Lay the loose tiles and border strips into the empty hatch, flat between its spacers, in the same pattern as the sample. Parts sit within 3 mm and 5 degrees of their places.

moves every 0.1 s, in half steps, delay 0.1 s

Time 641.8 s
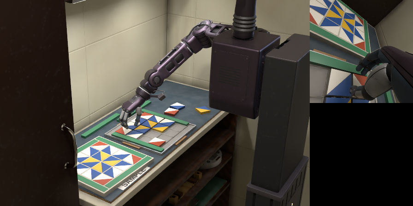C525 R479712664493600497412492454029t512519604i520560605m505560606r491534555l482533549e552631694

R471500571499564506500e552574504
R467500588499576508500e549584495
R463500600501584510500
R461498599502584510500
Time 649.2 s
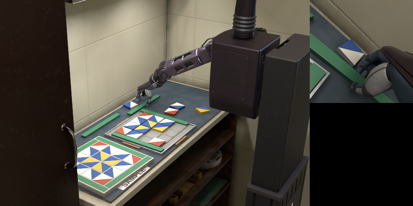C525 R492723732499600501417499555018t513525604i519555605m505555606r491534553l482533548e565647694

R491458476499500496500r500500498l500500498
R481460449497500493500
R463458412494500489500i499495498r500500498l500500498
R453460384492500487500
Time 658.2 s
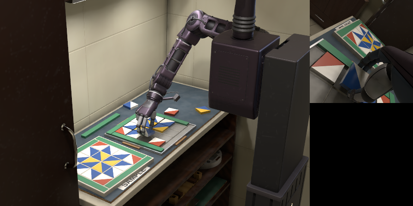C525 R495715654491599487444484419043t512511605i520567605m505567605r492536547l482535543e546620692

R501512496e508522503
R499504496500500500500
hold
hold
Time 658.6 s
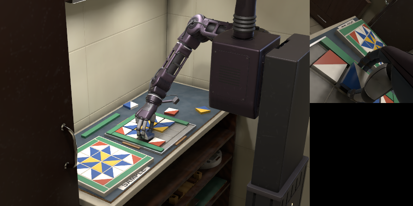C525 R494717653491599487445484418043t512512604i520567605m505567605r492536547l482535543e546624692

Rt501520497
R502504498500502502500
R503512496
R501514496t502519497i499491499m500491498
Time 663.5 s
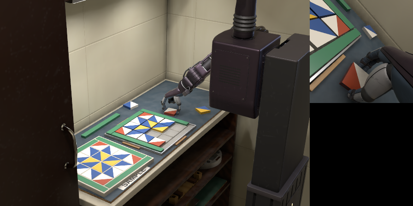C525 R521723714498600501411498546043t513511605i520567606m506567605r492534553l482533548e591633700

R500482498i499487498m499488497r500500498
R499468496500498500500r500500498l500500498
R500462486500486498500t501522496r500500498l500500498
R504462472499472496500
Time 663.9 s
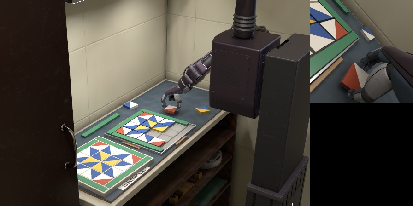C525 R521719714498600501411498545043t513512604i520567605m505567605r492533551l483533546e592631700

R507466454497450493500i499488498m500490498r500500498l500500498e503458505
R507472440497436493500e485448506
R506482446499440494500t501521496i499489498r500501498l500501498e471452506
R506492458501454496500i500490499m500491498e475466504
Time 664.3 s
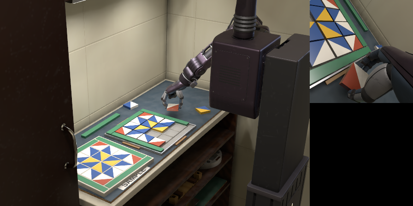C525 R522713705502600500401502511043t512511605i520566605m505567605r492533549l482533544e592622701

R505500466501464496500t501520497e483484504
R505500466501466496500r499501499l500501499e492498503
R502500456501454494500
R505498438501438494500
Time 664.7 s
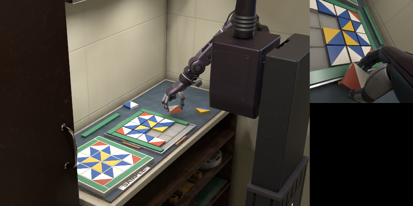C525 R523712699505600502401505485043t512511605i521566606m506567605r492535548l482534543e589618702

R509498428501426494500e525546496
R511498429503422494500t502521496r500501499e507540497
R512504435505428493500e488528498
R507508442505438495500e474514500
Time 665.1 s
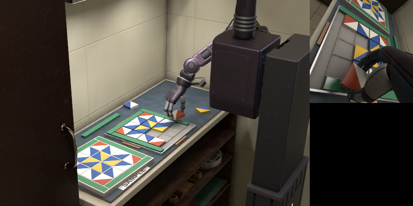C525 R525712686507600506421510439043t512511605i521566606m506567605r491535547l482535543e591625701

R504510456503452496500e472510500
R503510468500468498500
R503512482502482498500
R501516490502490498500
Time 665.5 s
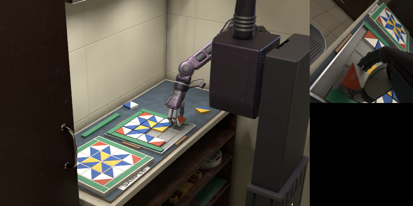C525 R526715678507599510443513419043t512511605i521566606m506567605r491536547l482535542e586628701

R501514494
hold
hold
Rt503521496i498489498m499490498
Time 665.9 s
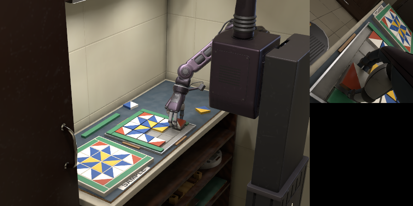C525 R526717677508599511445514417043t512511605i521566606m506567605r491536547l482535542e584629701

hold
hold
R500500498
Rt502522495
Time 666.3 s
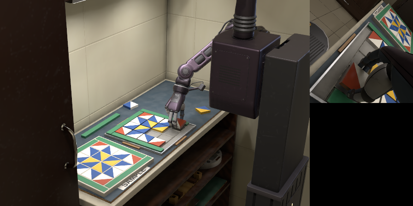C525 R526717677507599511445514417043t513511605i519567605m505566605r491536547l482535542e584629701

R500500500t501523495
hold
R498498498t501522496
Rt501521496
hold
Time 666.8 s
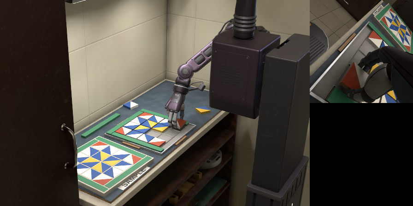C525 R526717678507599511445514417043t513512605i519567605m505567605r491536547l482535542e584629701

R500500498t501520497m500491498
R500506500498498502500t500519497i500490499
R500512500497496504500
R500514500
R500512498500498502500
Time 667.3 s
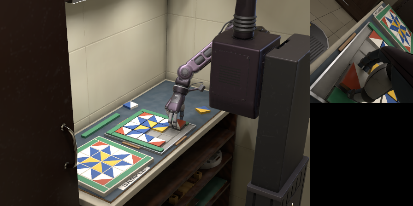C525 R526718678506599510446512417043t512511605i520567605m505567605r491536547l482535542e584630701

hold
R499502496t501514498i499493499m500494499
Rt500504500i500498500m500498500
Rt500499500i500502500m500501500
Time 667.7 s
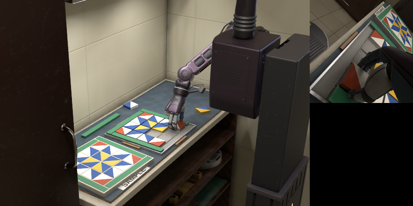C525 R526720678505599510447512416043t512511605i520566605m505567605r491536547l482535542e584631701

R500502498t500497500i500504500m500504500
R500502498t500496500i500505500m500505500
hold
Rt500497500i500502500
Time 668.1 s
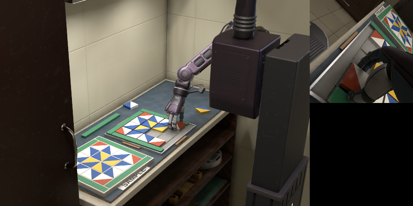C525 R526720678505599511447512416049t512508605i520570605m505570606r491536547l482535542e584631701

Rt500497500
R500498498t501496500i500501500m500501500r500500501l500500501
R500482498r500499503l500499504
R504466503500502500500t501499500r500498506
R515460520498514500500t500501500l501499505
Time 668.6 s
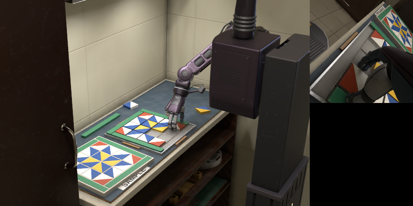C525 R526719678505599510447512416056t512504605i520572606m505573606r491535548l482534544e584631701

R532466543498528502500t500502500
R554480575497546504500r500500502l501499503
R570492601495560503500r500500502e593482487
R578498613495568503500
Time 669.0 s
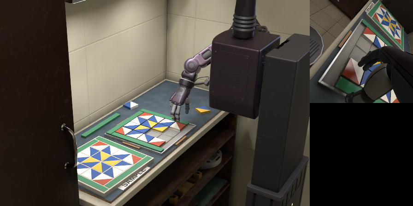C525 R532713686506600508432510427055t513505605i520573606m505573606r491534553l482533549e596627700

R578498615497570504500r500500502l500500501
R578500613497568504500
R580500615499568506500
R578500615499568506500
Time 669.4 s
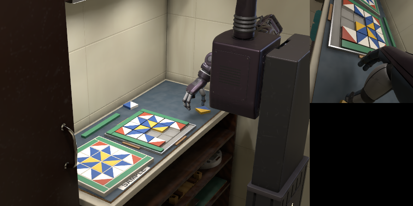C525 R548712709506600502406506466055t513505605i520573606m505573606r492534555l482533550e612625696

R578500613501568504500
R578500615501570504500
R575500606501566504500
R558500583501552504500
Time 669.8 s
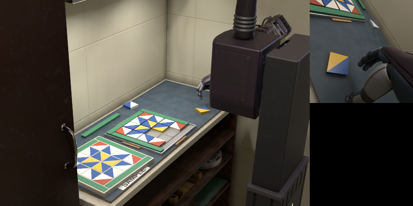C525 R565713732502600499401502513055t513505605i520573606m505573606r492534556l482533550e618625693

R540504558502536502500
R528506545502528502500
R523508538502524500500
R522516532502520500500
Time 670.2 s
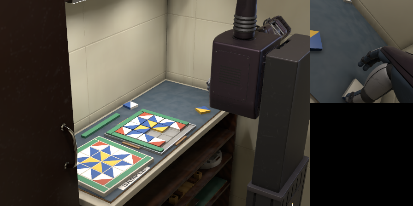C525 R575713747499600500409499542055t513505605i520573606m505573606r492534556l482533550e618626693

R517522523502514500500
R510530512502510500500
R503526505
hold
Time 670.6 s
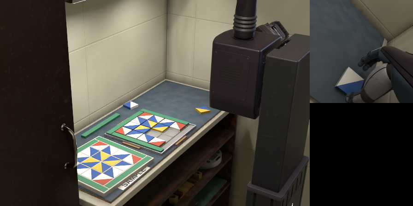C525 R579718752499600500415499552055t513505605i520573606m505573606r492534556l482533550e617632693

hold
R498500498
hold
hold
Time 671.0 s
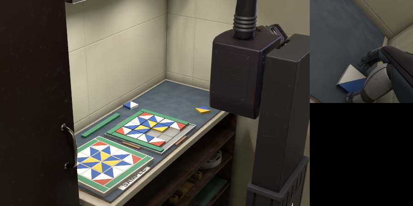C525 R579720752499600501415498553055t513505605i520573606m505573606r492534556l482533550e616634693

R498508500
R496518499
R496518497
R498508498t500505500i500496500m500495500
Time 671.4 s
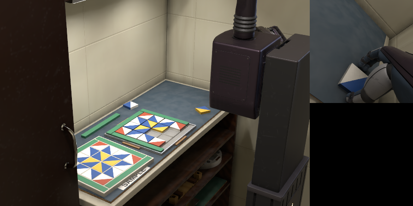C525 R578722752499600501415498552055t513505605i520573606m505573606r492534556l482533550e615636693

R500502498t500509500
Rt500504500i500496500m500495500
Rt500499500i500495500m500495500
Ri500495500m500499500
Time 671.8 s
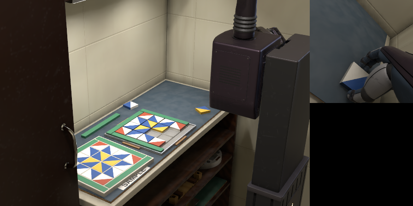C525 R579723752499600501415499552046t513510605i520569606m505569606r492534556l482533550e615637693

Rt500508500i500497500m500497499r500500499l500500499
Rt501518497i499496499m500494498r500500497l500500498
Rt502525496i499493499m500491497l501500498
R498496498t502522496i499492499m500490498l501500498
R498482498t501521496i499488498m500487497r500500498l501501498
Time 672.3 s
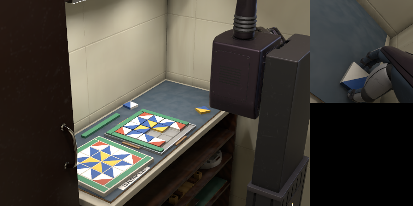C525 R579723752499600501415499552043t513512604i520568605m505568605r492534553l482533549e615637693

R497466495r500500498e519484497
R485460478500490500500r500500498l500500498
R473462453498478498500r500500498l500500498
R447466423498462498500
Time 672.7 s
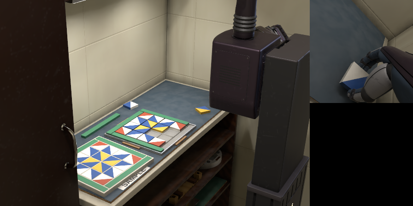C525 R578718751499600501414499551043t513512605i520567605m506567605r492534551l483533546e618633692

R430470399497448495500r500500498l500500498
R420480385497442495500
R420492383499442494500
R418498383499440494500t501522495r500501499l500501499
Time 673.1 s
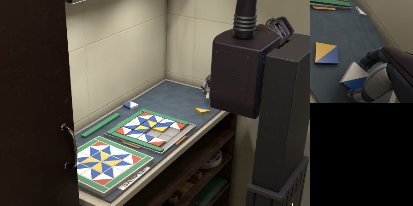C525 R565712733502600500402502521043t513511605i520567605m506567605r492533549l482533544e621626692

R418500383499440494500
R418498383499440496500
R419498381501440496500
R421498381501440494500t501522496r500501499l500501499
